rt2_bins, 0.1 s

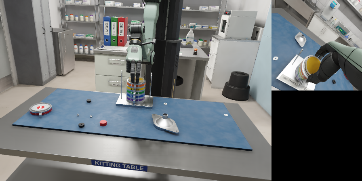R 468 176 159, 0 0 -100, 87 49 0, 76, tips 19 5 149, 30 100 150, 8 100 150, -13 50 72. Base. Camera 1317 778 510, -75 -53 -38, -59 81 4

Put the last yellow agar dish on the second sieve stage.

0 128 128 128 128 128 128 121 128 126 128 128 128 128 128 128 128 128 128 128 128 128 128
